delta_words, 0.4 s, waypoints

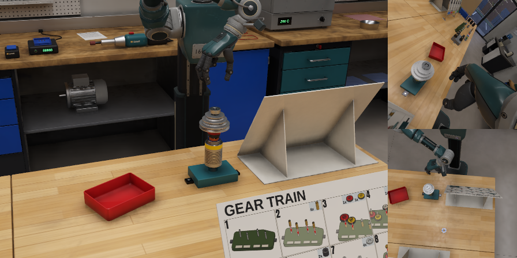R 75 438 1350, 0 100 0, -91 0 -42, 54, tips 15 12 124, 24 79 126, 6 82 125, -10 40 66, -22 40 60. Base. Camera 1583, 1 41 91, 100 -1 0

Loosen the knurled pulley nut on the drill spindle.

R right 5 down 15 near 79 cw 25 close 11t500505500i500495500m500492500r500500500l500500500 B500500500
